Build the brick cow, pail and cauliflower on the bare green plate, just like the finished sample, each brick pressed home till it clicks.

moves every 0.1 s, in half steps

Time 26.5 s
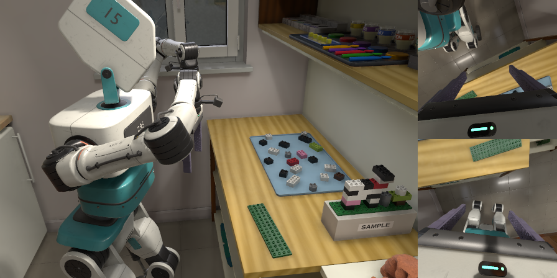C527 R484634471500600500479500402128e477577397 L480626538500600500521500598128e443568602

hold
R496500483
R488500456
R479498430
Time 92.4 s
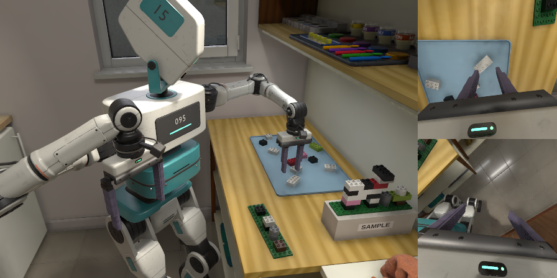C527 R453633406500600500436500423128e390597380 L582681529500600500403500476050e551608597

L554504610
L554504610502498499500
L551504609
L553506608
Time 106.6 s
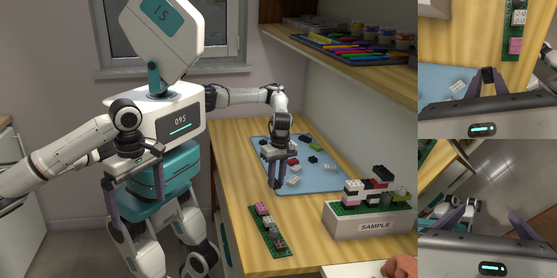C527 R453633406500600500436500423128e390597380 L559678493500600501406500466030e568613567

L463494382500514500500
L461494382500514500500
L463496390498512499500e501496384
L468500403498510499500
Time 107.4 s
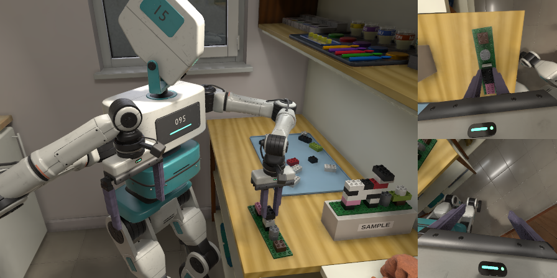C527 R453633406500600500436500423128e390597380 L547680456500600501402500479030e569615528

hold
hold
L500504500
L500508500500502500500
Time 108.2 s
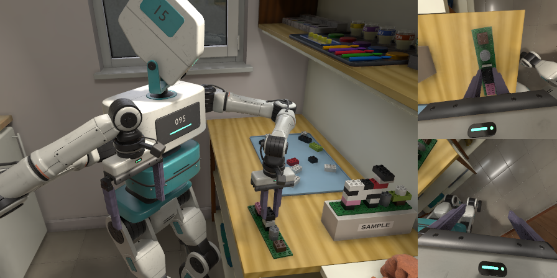C527 R453633406500600500436500423128e390597380 L547681456500600501402500480030e569616528

L495520497
L498522501
L501526502502500501500
L502528501
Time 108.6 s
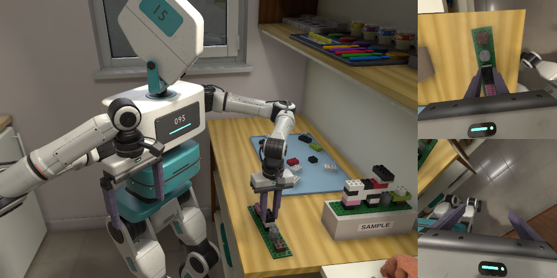C527 R453633407500600500436500423128e390597380 L547683456500600501402500479030e569616527

hold
hold
L501514502500500500500
L501504502500500500520
L501500502
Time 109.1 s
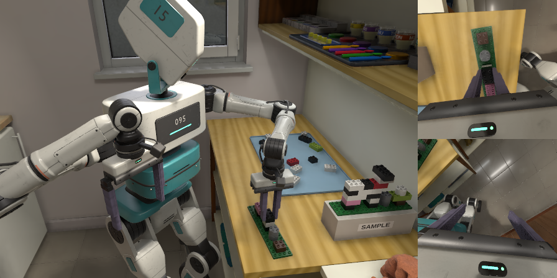C527 R453633406500600500436500423128e390597380 L547683456500600501402500480030e569616527

hold
hold
hold
hold
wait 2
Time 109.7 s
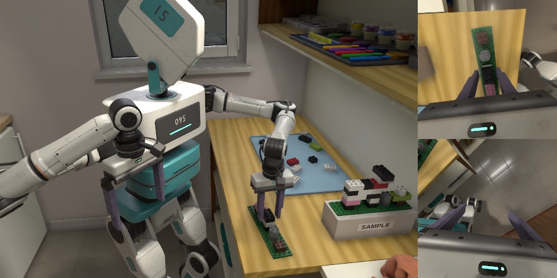C527 R453633406500600500436500423128e390597380 L547683456500600501402500479050e569616528

L502468501
L507442511500504500500
L526458545500516500500
L546488581500528500500
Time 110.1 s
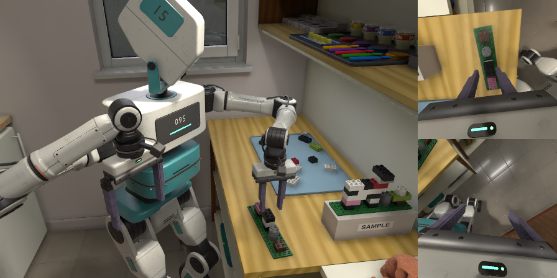C527 R453633406500600500436500423128e390597380 L549675461500600501401501485050e570613532

L556504597500536500500
L555512599500540500500
L555516599501542502500
L557516601501542502500
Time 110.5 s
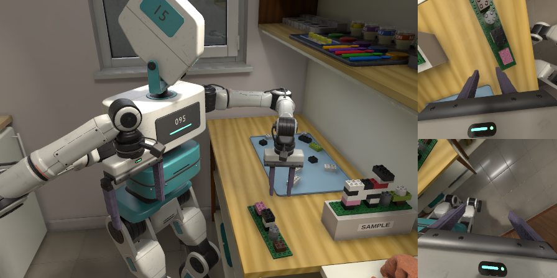C527 R453633406500600500436500423128e390597380 L562677483500600500401500515050e570613558

L557516599500540500500
L557516599502540499500
L557514599502542499500
L556514597500542500500
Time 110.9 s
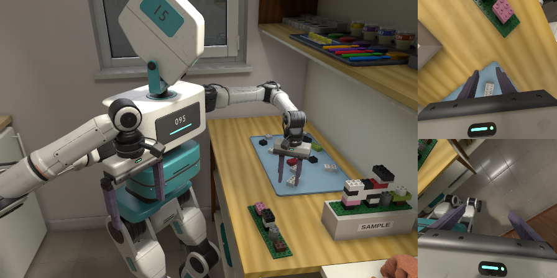C527 R453633406500600500436500423128e390597380 L575680505500600500411500545050e563612580

L554514593500538500500
L547516583501532498500
L534524559501522498500
L520528536502512499500
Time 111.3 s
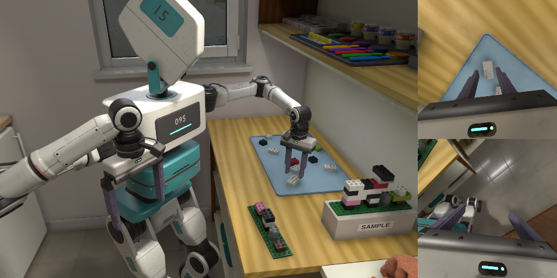C527 R453633406500600500436500423128e390597380 L585684523500600500424501565050e556610592

L508518516
hold
hold
hold
hold
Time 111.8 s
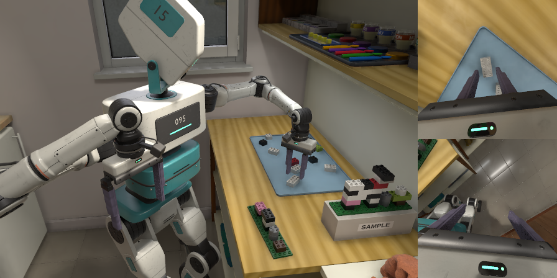C527 R453633406500600500436500423128e390597380 L586686525500600500425500566050e555610593

L499518498
L499534498
L500532500
L502520499
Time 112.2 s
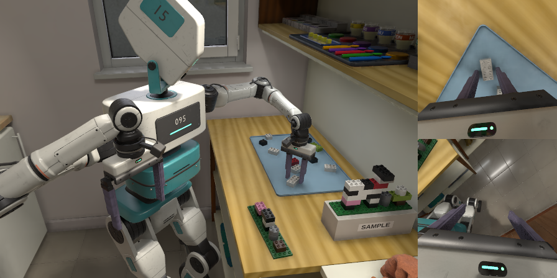C527 R453633406500600500436500423128e390597380 L586692525500600500425500566050e556611592

L500510500
hold
hold
L500500500498500501470
hold
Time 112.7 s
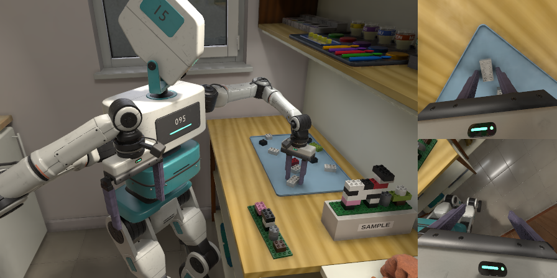C527 R453633406500600500436500423128e390597380 L586693524500600500425500566050e555611592

hold
hold
hold
hold
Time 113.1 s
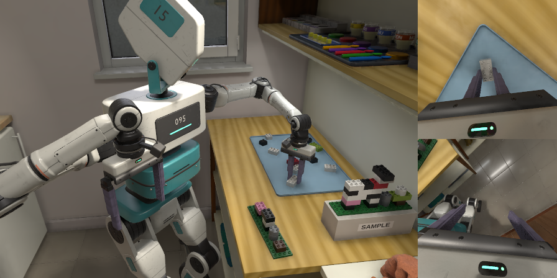C527 R453633406500600500436500423128e390597380 L586693525500600499425500566030e555611592

hold
hold
L488474485500496500500
L470452466500492500500e511490487
L444458438502476499500e523494469
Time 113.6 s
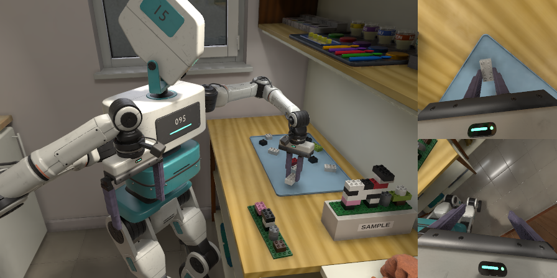C527 R453633406500600500436500423128e390597380 L581686519501600499421501562030e556610591

L421472413500458500500
L413478403501446502500
L412480403501440502500
L412480403498438501500
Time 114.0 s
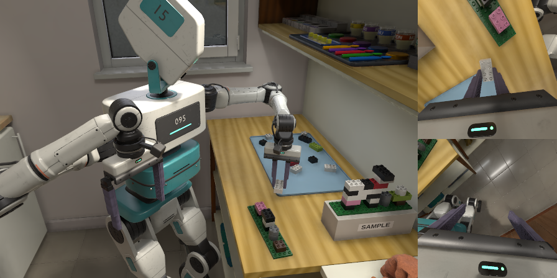C527 R453633406500600500436500423128e390597380 L562681498501600500403500524030e565613576

L415478404498436501500e533506398
L418480410499440502500e526502394
L427486418498450501500e516502396
L450502435498466501500
